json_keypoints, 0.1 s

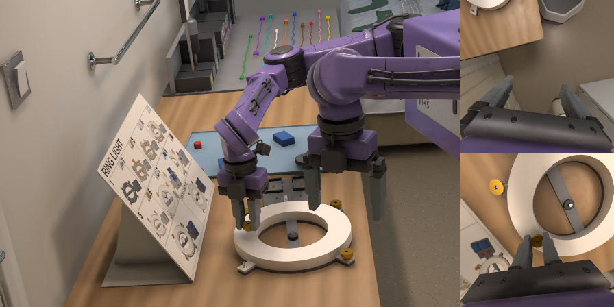R 543 -59 66, -1 -1 -100, -79 62 0, 23. L 472 328 281, 0 0 -100, -72 69 0, 94. Base. Camera 855 1316 868, -19 -89 -41, -96 26 -12
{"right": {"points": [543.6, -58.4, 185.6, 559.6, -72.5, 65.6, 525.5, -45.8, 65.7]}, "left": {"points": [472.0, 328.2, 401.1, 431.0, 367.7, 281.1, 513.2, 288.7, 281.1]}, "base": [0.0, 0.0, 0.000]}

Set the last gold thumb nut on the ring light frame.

{"right": {"points": [573.2, -1.5, 185.4, 586.8, -13.7, 65.4, 558.7, 11.0, 65.5]}, "left": {"points": [471.9, 328.1, 401.0, 430.8, 367.5, 281.0, 513.0, 288.6, 281.0]}}
